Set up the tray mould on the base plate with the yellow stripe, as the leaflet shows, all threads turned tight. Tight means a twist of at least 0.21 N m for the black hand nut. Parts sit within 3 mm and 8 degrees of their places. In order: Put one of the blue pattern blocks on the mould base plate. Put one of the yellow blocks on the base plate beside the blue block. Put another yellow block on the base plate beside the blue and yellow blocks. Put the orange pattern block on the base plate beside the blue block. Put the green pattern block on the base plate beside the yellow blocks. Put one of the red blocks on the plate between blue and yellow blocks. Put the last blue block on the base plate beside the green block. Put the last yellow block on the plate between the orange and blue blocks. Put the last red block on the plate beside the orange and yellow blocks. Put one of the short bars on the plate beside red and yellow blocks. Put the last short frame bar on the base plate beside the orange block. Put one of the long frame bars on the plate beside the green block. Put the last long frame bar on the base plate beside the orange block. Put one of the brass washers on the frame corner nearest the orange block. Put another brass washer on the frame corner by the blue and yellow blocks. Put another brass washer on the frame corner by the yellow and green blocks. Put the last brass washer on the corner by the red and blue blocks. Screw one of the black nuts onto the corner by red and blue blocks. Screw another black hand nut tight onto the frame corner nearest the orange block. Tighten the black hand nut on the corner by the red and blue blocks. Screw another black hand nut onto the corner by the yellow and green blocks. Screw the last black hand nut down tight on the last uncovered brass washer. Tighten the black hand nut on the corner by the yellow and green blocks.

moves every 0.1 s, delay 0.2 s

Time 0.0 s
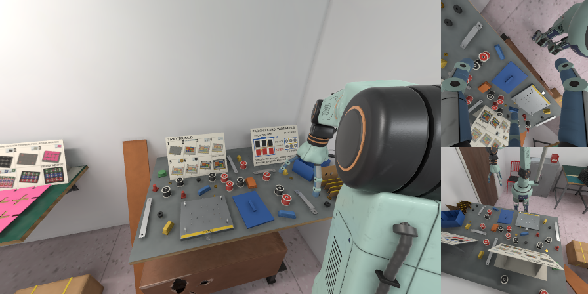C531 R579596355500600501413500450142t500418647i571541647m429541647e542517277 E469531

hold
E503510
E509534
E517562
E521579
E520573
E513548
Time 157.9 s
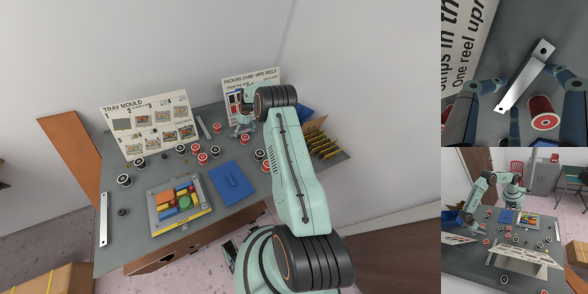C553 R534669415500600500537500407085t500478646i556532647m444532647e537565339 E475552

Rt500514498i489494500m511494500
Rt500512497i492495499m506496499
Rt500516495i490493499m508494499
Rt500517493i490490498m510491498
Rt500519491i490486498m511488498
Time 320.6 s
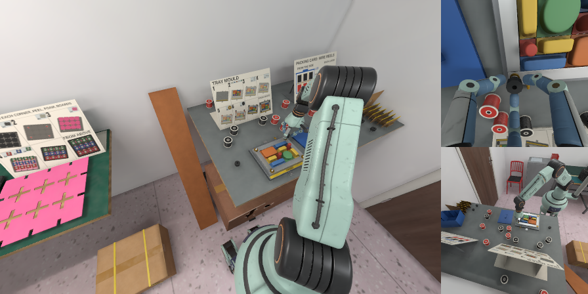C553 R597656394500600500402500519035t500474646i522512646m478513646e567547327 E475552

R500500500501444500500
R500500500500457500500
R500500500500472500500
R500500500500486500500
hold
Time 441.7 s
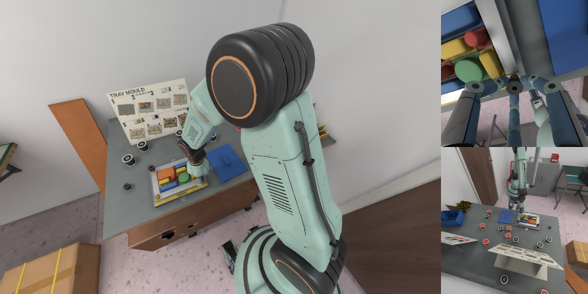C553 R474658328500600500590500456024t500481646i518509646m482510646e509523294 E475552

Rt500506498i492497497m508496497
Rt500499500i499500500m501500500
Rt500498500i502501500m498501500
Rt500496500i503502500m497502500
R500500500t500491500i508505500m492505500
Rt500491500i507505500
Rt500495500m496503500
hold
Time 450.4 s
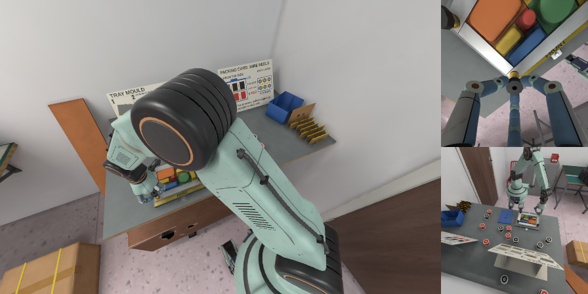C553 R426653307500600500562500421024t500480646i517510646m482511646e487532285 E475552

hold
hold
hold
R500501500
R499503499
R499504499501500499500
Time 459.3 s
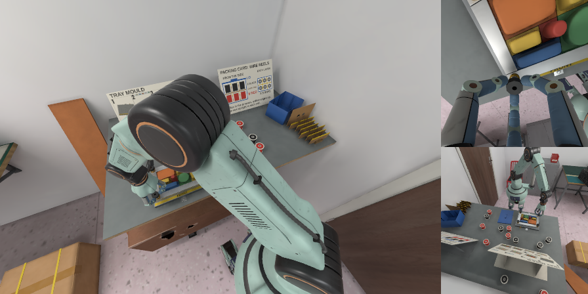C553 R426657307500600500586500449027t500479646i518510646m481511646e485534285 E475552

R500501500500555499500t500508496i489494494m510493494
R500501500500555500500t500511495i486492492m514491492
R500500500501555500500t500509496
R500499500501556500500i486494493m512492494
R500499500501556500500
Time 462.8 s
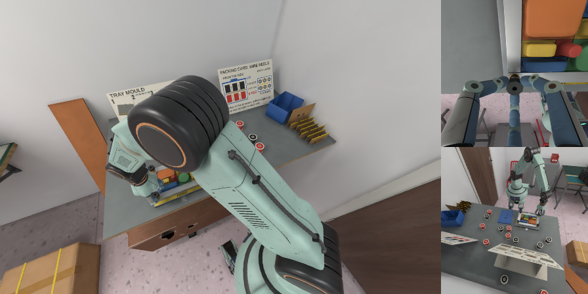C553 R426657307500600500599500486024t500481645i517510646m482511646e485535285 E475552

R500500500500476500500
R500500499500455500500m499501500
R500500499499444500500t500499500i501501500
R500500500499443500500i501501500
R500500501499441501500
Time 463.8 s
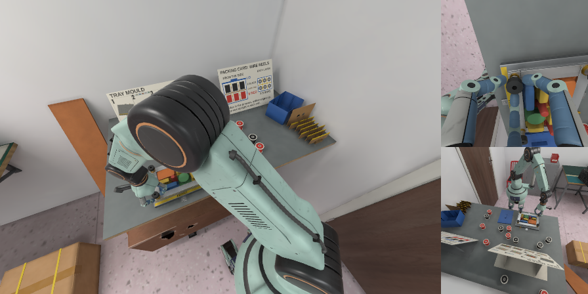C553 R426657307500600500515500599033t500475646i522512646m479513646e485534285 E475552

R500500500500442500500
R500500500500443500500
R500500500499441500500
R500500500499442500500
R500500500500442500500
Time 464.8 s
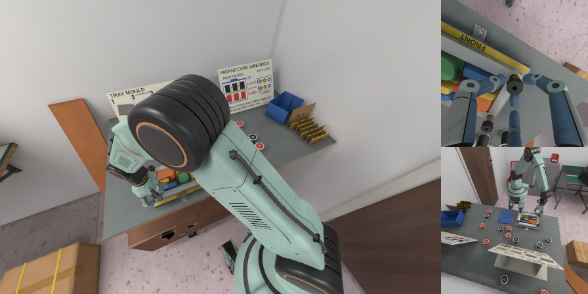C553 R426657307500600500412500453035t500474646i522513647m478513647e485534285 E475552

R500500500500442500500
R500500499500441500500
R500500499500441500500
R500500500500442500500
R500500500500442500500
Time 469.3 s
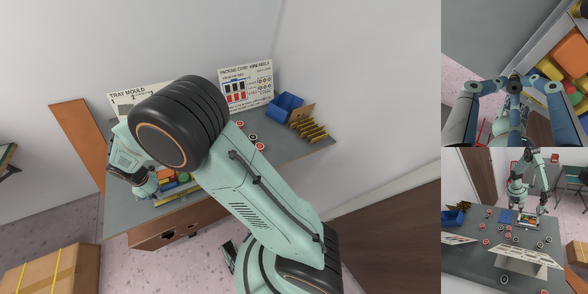C553 R426657307500600500584500554024t500480646i517510645m484511645e485534285 E475552

R500500500500532500500
hold
Rt500508497i489494495m509493496
Rt500506497i491496496m507494496
Rt500505498i493497497m505496497
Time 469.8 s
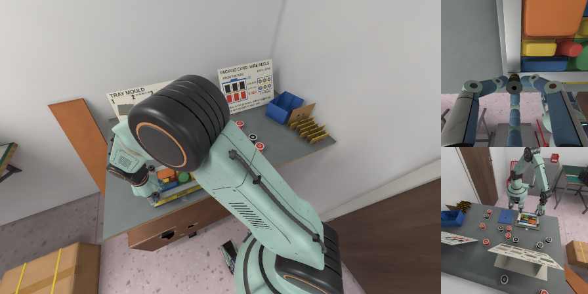C553 R426657307500600500599500486024t500479646i517510645m484511646e485534285 E475552

Rt500502499i498499499m502499499
Rt500499500i501500500m500501500
Rt500497500i502501500m498501500
R500500500500495500500t500498500
R500500500500475500500
R500500500500455500500
R500500500500444500500
R500500500500443500500i501501500m499501500
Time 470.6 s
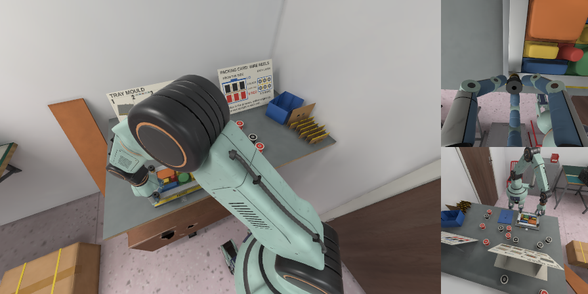C553 R426657307500600500600500502030t500476646i520511646m481512646e485534285 E475552

R500500500499443500500t500499500i502501500m498501500
R500500500499442500500
R500500500500442500500t500499501i501501501m498500501
R500500500500442500500t500499501i501501501
R499500500499443500500
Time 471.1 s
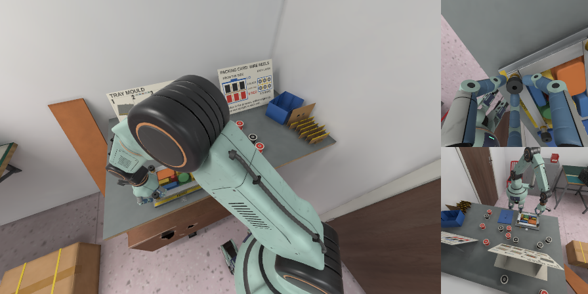C553 R426657307500600500546500589032t500476646i521512646m480513646e485534285 E475552

R499500500499441500500m499500500
R500500500500442500500
R500500500500442500500
R500500500499442500500
R500500500499441500500
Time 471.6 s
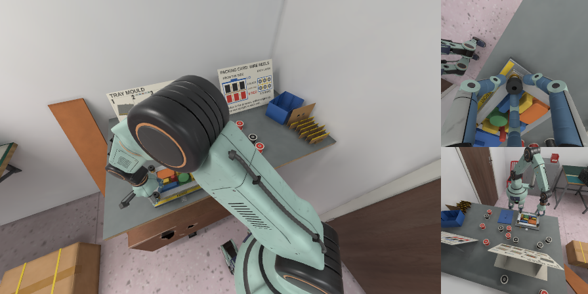C553 R426657307500600500441500581035t500475647i522513647m478513647e485534285 E475552

R500500500500441500500
R500500500500442500500
R500500500500442500500
R500500500499441500500
R500500500499441500500
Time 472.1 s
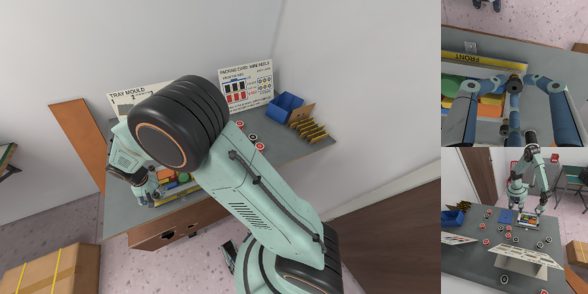C553 R426657307500600500400500496035t500475647i522513647m478513647e485534285 E475552

R500500500500441500500
R500500500500441500500
R500500500500441500500
R500500500500443500500
R500500500500443500500
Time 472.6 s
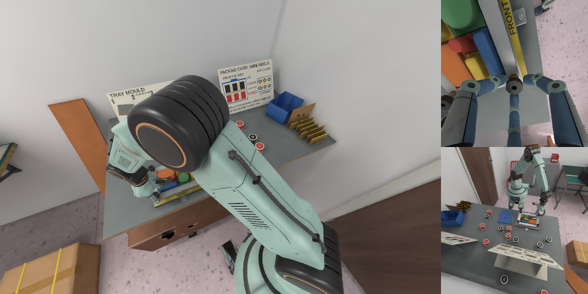C553 R426657307500600500470500405035t500475647i522513647m478513647e485534285 E475552

R500500500499442500500
R500500500499443500500
R500500500500456500500
R500500500500471500500
R500500500500486500500
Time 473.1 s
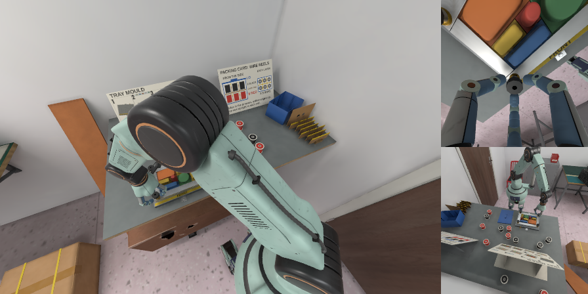C553 R426657307500600500570499428035t500475647i522513647m478513647e485535285 E475552

hold
hold
R501501499t500506500i495497500m505497500
R501501499500501501500t500503499i498499499m502499499
Rt500506498i493496497m507496497
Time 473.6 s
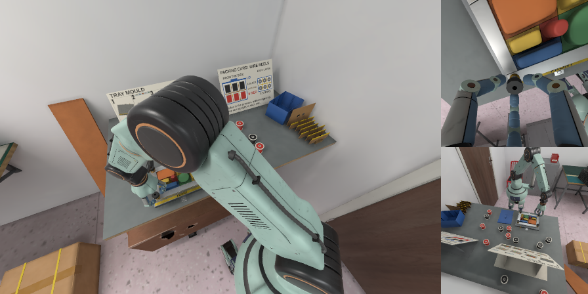C553 R426657307501600500587500450035t500475647i522513647m478513647e485535285 E475552

R500500500500505500500t500501500i496497500m504498500
R500500500500524500500t500499500i502501501m502499501
R500499500500545500500t500503499i497498499m502499499
R500500500500554500500t500508497i490495495m507495496
R500500500500555499500t500513495i486492493m512492493
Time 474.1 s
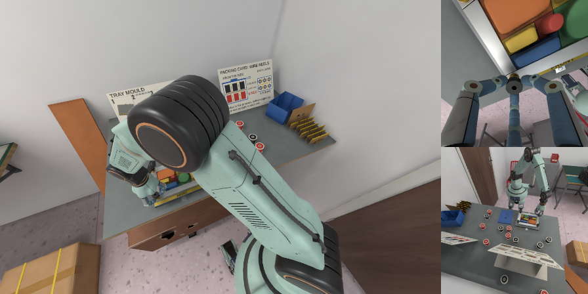C553 R426657307500600500578500437027t500478647i519511647m482510646e485534285 E475552

R500500500500556499500
R500500500500555500500i489494494
R500500500500555500500
R500500500500556500500
R500500500501556500500m511491494
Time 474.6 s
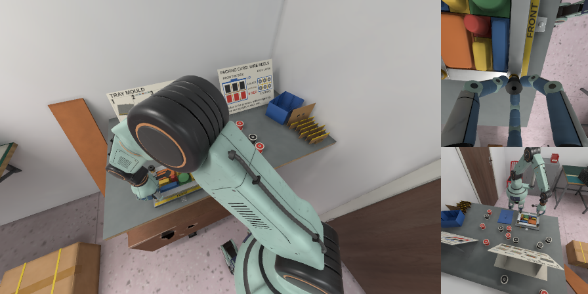C553 R426658307500600500485500401024t500479646i517509645m483511645e485535285 E475552

R501500500500554500500
R501500500500555500500
R501500500500556499500i490494495m511490493
R501500500500556499500
R501500500500555500500
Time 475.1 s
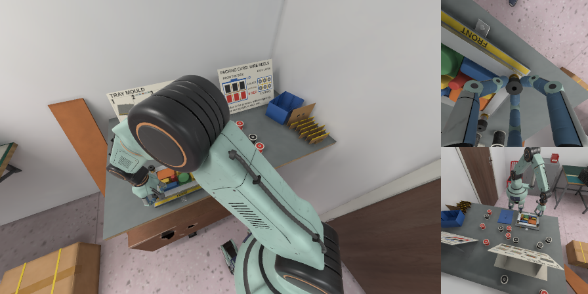C553 R426658307500600500407500464024t500480646i517510645m483511645e485534285 E475552

R501500499500555500500
R501500499500554500500
R501500500500555500500t500510495i490493495m510489493
R501500500500556500500
R501500499500556500500
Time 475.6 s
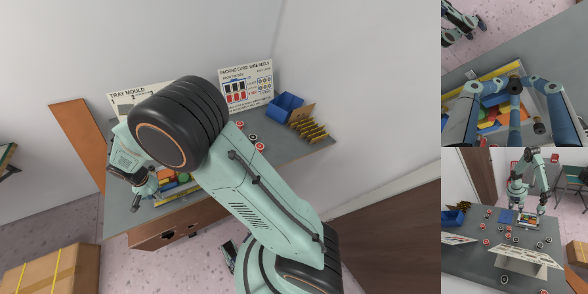C553 R426658307500600500422500563024t500480646i517510645m483511645e485535285 E475552

R501500499500556499500
R500500499500555499500
R500500499501555500500
R501500499501555500500
R500500499500555500500
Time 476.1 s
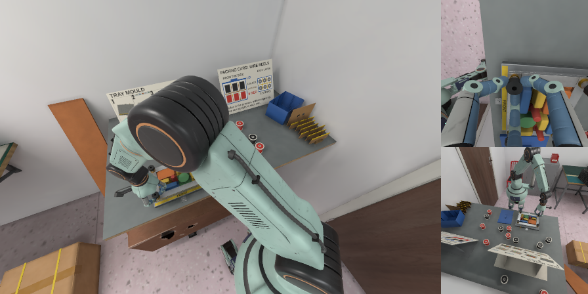C553 R426658307500600499516501599024t500480646i517510645m483511645e485535285 E475552

R500500499500556500500m509488494
R500500499500555500500
R500500499500555499500
R500500499500553499500
R500500499500533500500
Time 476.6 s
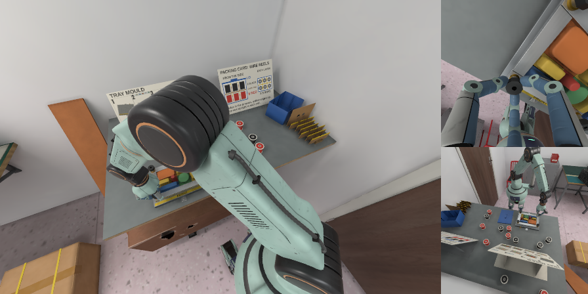C553 R426658307500600500593500536024t500480646i517510645m483510645e485535285 E475552

hold
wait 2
Rt500506498i495497498m505494497
Rt500499500i499500500m501500500
R500500499500499500500t500498500i502501500m498501500
R499500499500495500500t500498500i502501500m498501500
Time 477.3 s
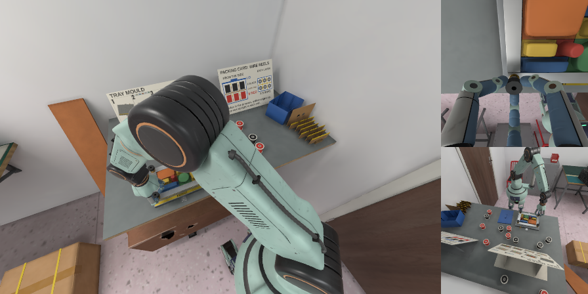C553 R426658307500600500599500487025t500479646i517510646m483510645e485535285 E475552

R499500500500477500500
R500500500500457500500m499500500
R500500500500448500500
R500499500500446500500
R500499500500446500500
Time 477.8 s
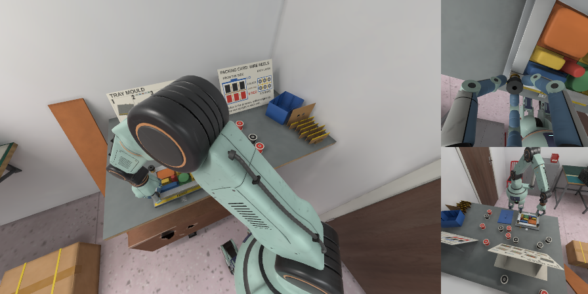C553 R426658307500600500595500531030t500476646i520512646m481511645e485535285 E475552

R500500500500445500500
R499500500499445500500
R500500500499445500500
R500500500500445500500
R500500500500446500500
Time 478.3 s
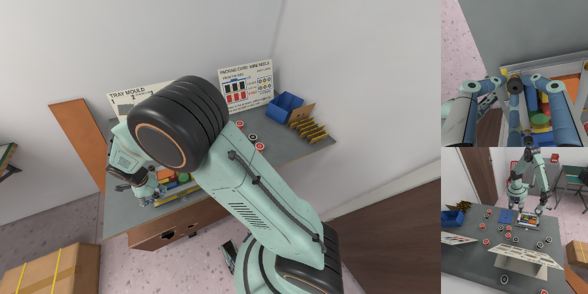C553 R426658307500600500522500598030t500476646i520511646m480511645e485535285 E475552

R500500500499445500500
R500500500499446500500
R499500500500445500500
R499499500500445500500
R500500500500445500500
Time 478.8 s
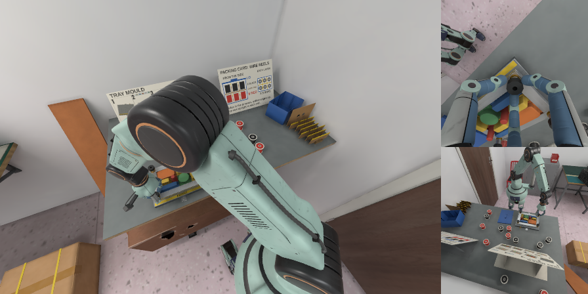C553 R426658307500600500427500568030t500476646i520511646m480511645e485535285 E475552

R500500500500446500500
R500500500499446499500
R500500500499446499500i501500500
R500500500500446500500t500499500i501501500m500501500
R500500500500445500500
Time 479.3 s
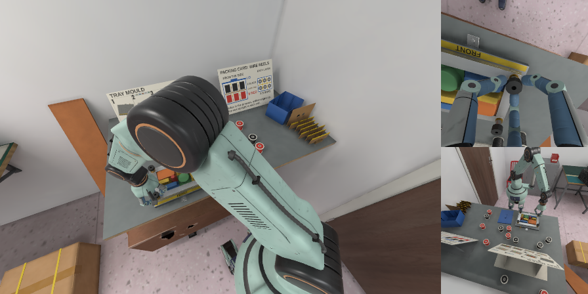C553 R426657307501600500404501472030t500476646i520511646m480511645e485535285 E475552

R500500500499446500500i501501500m499501500
R500500500499445500500t500499500m498501501
R500500500500445500500i501501500
R500500499500445500500i501501501
R500500499499445500500
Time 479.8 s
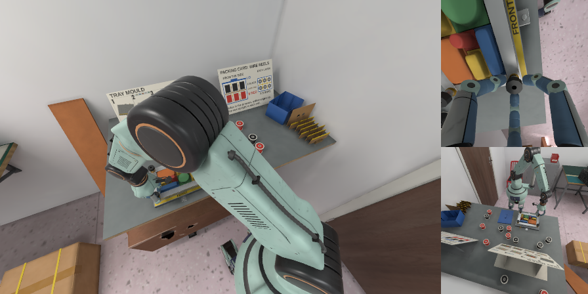C553 R426657307501600500475500403033t500475646i521512646m479512646e485535285 E475552

R500500500499448500500m499500500
R500500501500459500500
R500500500500473500500
R500500500500486500500
hold
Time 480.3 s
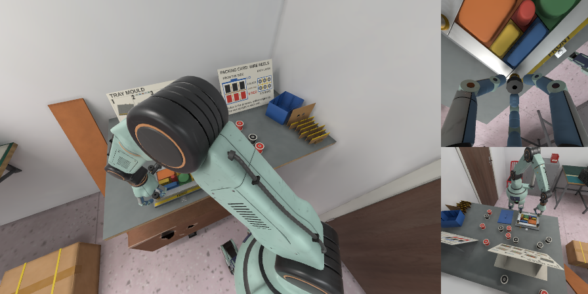C553 R426657307501600500557500418035t500475646i522513647m478512646e485535285 E475552

hold
hold
R501501500500501501500t500511501i490494500m510495501
hold
R500500500500501500500t500502499i495497498m504498498
Rt500510493i486492491m513492491
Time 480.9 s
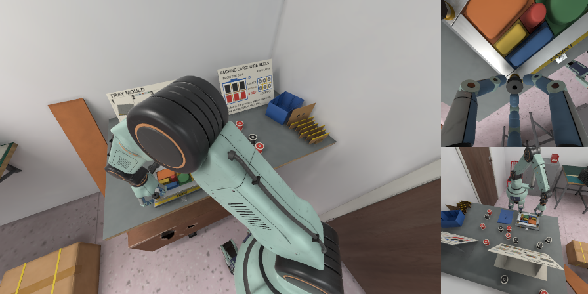C553 R426658307500600500566500425031t500477647i520512647m479512647e485535285 E475552

R500501500500501500500t500519488i476486483m523486483
R500500500500505500500t500523487i472484480m527484481
R500499500500524500500
R500499500500544500500
R500499500500553500500
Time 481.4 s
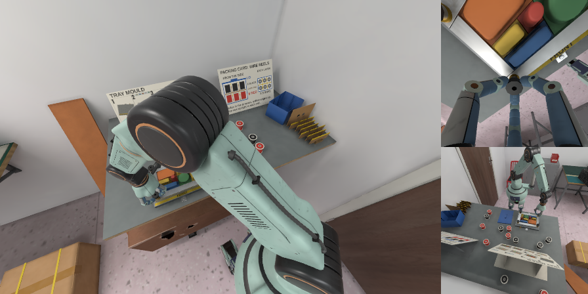C553 R426658307500600500563500423023t500480646i517509646m484510646e485535285 E475552

R500499500500556500500m525483481
R500499500500555500500
R500499500500556500500
R500499500500556500500
R500499500500555500500
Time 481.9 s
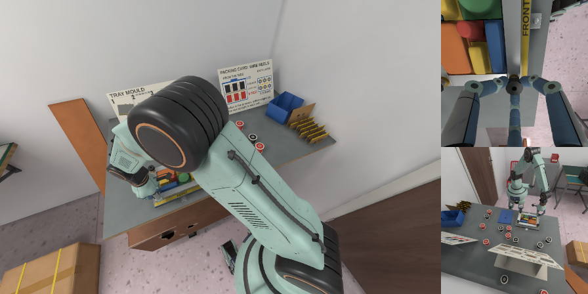C553 R426658307500600500474500403023t500480646i516509646m484510646e485535285 E475552

R501499500500555500500
R501499500500553500500m525482482
R501499499500543499500
R500499499500534499500
R501499500500529500500
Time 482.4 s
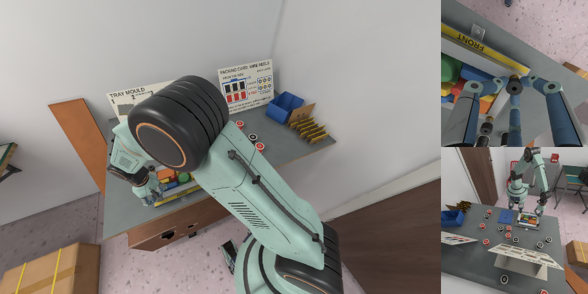C553 R426658307499600500404499472023t500481645i516510646m484510646e485535285 E475552

R501499500500527500500
R501499499500527500500
R501499499500527500500
R501499500500527500500
R501499499500528500500
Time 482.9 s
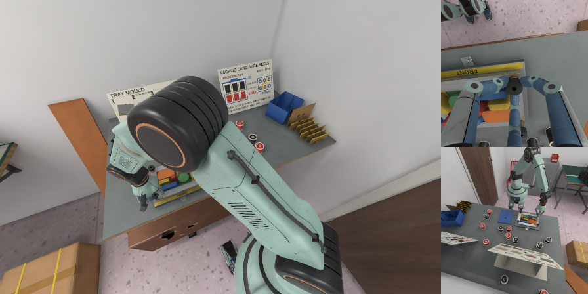C553 R426658307500600500405500530023t500481645i516510646m483510646e485535285 E475552

R501498499500527500500
R501498499500528500500
R501499499500528500500m525481481
R501499499500527500500
R501498499500527499500
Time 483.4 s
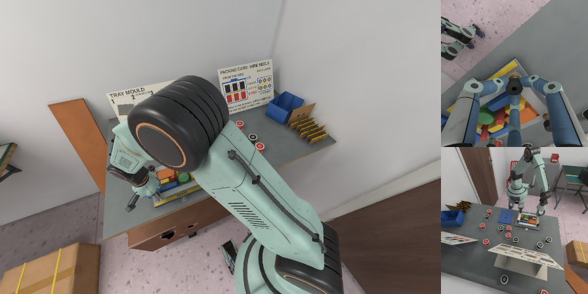C553 R426658307500600500432500573023t500481645i516510646m483510646e485535285 E475552

R501498499500528499500
R501499499500527500500
R501498499500528500500
R501498499500528500500
R500499499500527500500
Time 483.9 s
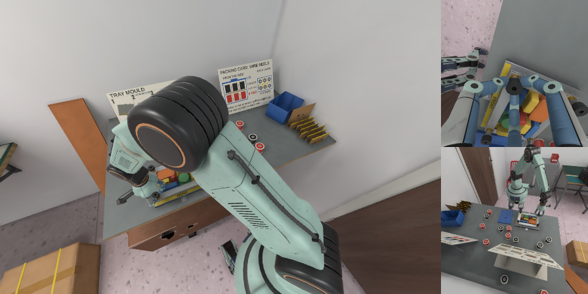C553 R426658307500600500477500597023t500481645i516510646m483510646e485535285 E475552

R500498499500528500500
R500498499500528500500
R500498499500527500500
R500498499500526500500
R500498499500520500500
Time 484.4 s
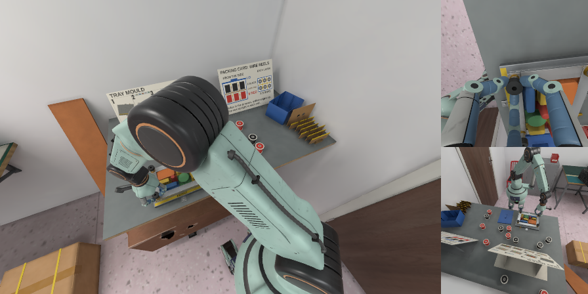C553 R426658307500600500530500595023t500481645i517509646m483510646e485535285 E475552

R500498499500514500500
R500498499500510500500
R499498499500509500500i470488481m523482483
R499498500500509500500
R500498500500510500500
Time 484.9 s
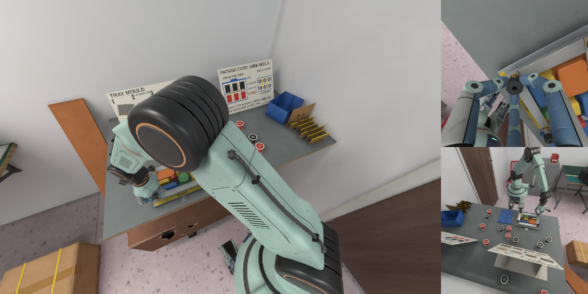C553 R426658307500600500560500580022t500481645i519507646m484509645e485535285 E475552

R500499500500510500500t500521489i469489481
R500500500500496500500
hold
hold
hold
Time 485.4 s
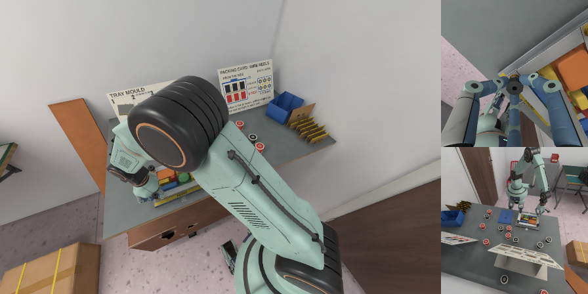C553 R426658307500600500567500574022t500481645i518508646m484509645e485535286 E475552

hold
R500500500500506500500
R500500500500512500500i469489480
R500500500500515500500
R500500500500515500500
R500499500500514500500
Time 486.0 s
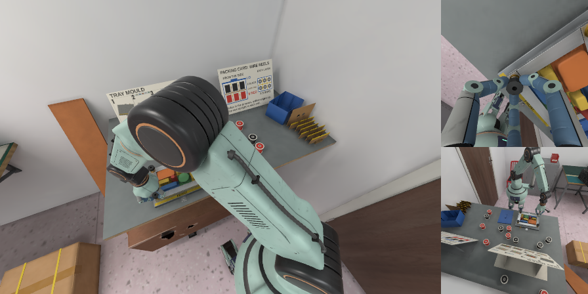C553 R426658307500600500571500571022t500481645i518508646m484509645e485535286 E475552

R500500500500513500500
R500500500500510500500i467491480
R500499500500507500500
R500500500500506500500
R500500500500506500500i466493480m522480483
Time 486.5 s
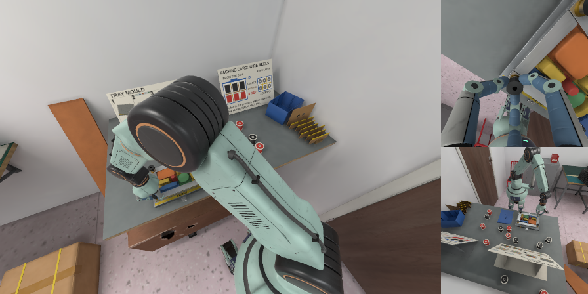C553 R426658307500600500585500552022t500481645i519507646m485510645e485535286 E475552

R501499500500506500500
R501500500500506500500
R500500500500505500500
R500499500500505499500i465494480m521479483
R501500500500506500500
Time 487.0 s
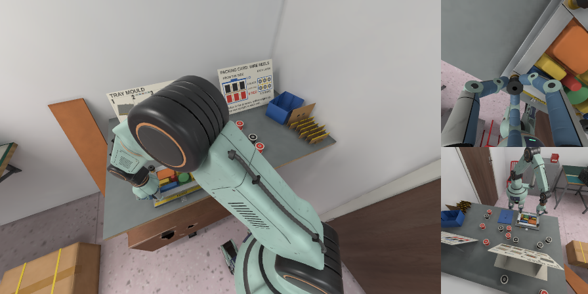C553 R426658307500600500590501544022t500481645i519507646m485510645e485535285 E475552

R501500500500506500500
R501499500500506500500t501520489i465495479m521478483
R500500500500506500500
R500500500500500500500
Rt501520489i464496479
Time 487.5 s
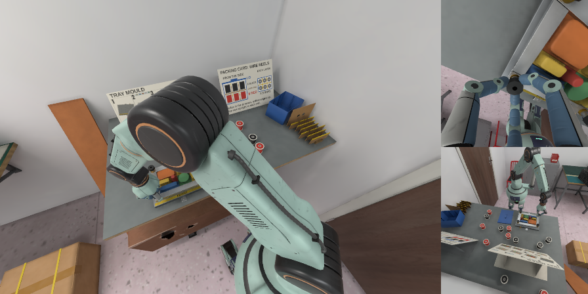C553 R426658307500600500593500537022t500481645i519507646m484510645e485535285 E475552

hold
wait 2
R501500500500501500500t501519490i465495479m523481483
R501500500500497500500t500509496i483495492m511490494
R501500500500492500500t500499500i500500501m500500501
R500500500500492500500t500498500i502501500m498501500
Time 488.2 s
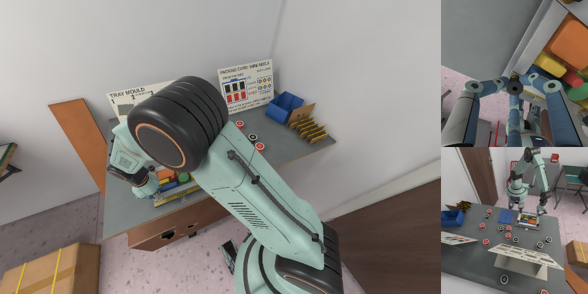C553 R426658307500600500593500538022t500481645i518507646m484509645e485535285 E475552

R500500500500493500500t500496500i503502500m497502500
Rt500492500i506506499m493505499
Rt500492501i506507500m492505500
Rt500495501m494504501
Ri501502501
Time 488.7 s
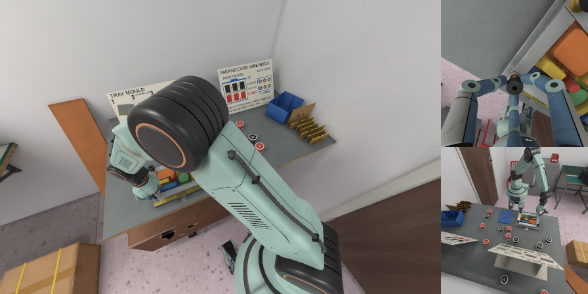C553 R426658307500600500587500549033t500475646i523510646m480511646e485535285 E475552

R500498500
R500490500500499500500
R502480501500496500500
R507471503500484500500
R513466506500470500500
